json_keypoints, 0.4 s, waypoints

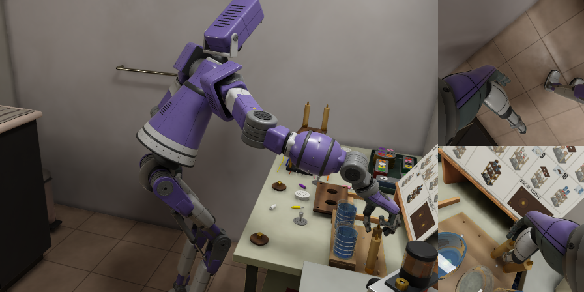R 296 -753 878, 0 0 -100, 88 -48 -1, 33, tips 15 21 124, 24 69 125, 6 69 125, -10 40 66. L 17 365 485, -53 -61 -59, -30 -52 80, 96, tips 15 12 123, 21 -106 124, 4 -106 125, -13 -107 122. Base. Camera -553 -1482 1512, 38 85 -37, 92 -39 5
{"right": {"points": [296.5, -753.2, 997.9, 272.8, -739.9, 878.0, 319.2, -765.5, 877.7], "thumb": [15.5, 21.4, 124.4], "index": [23.9, 69.4, 125.3], "middle": [6.3, 69.4, 125.1], "ring": [-10.1, 40.5, 65.6]}, "left": {"points": [80.7, 438.1, 556.3, -0.5, 335.3, 531.3, 34.6, 395.6, 438.6], "thumb": [15.0, 12.0, 123.1], "index": [21.1, -105.7, 124.2], "middle": [4.0, -106.2, 125.3], "ring": [-12.5, -106.9, 121.5]}, "base": [0.0, 0.0, 0.000]}

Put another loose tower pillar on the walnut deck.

{"right": {"points": [296.3, -753.3, 994.1, 278.7, -743.2, 874.2, 313.2, -762.3, 874.0], "thumb": [14.6, 27.8, 124.4], "index": [23.9, 61.2, 125.3], "middle": [6.3, 61.3, 125.1], "ring": [-10.1, 40.5, 65.3]}}
